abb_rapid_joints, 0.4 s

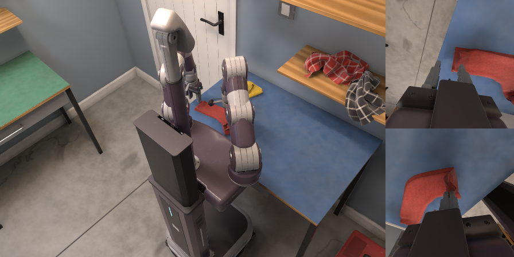R joints -50 49 -13 118 -2 28 93, 312 102 840, -1 -4 -100, -66 -75 4, 3. L joints 36 12 48 100 7 15 -31, 333 377 820, 8 2 -100, 20 -98 0, 44. Torso joints 658. Base. Camera -498 -601 2066, 41 51 -76, 70 -70 -9
T_ROB_R: MoveAbsJ [-49.7,49.1,-12.8,118.0,-2.3,27.6,92.9], vmax, fine, tool0;
T_ROB_R: g_MoveTo 2.8;
T_ROB_L: MoveAbsJ [35.7,12.1,47.8,100.3,7.2,15.2,-30.8], vmax, fine, tool0;
T_ROB_L: g_MoveTo 43.9;
Set_torso [658.4];
Set_base [0.0,0.0,0.0];

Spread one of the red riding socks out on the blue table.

T_ROB_R: MoveAbsJ [-49.8,56.2,-14.5,105.9,-2.4,36.7,93.0], vmax, fine, tool0;
T_ROB_R: g_MoveTo 1.2;
Set_base [-0.1,0.1,0.0];
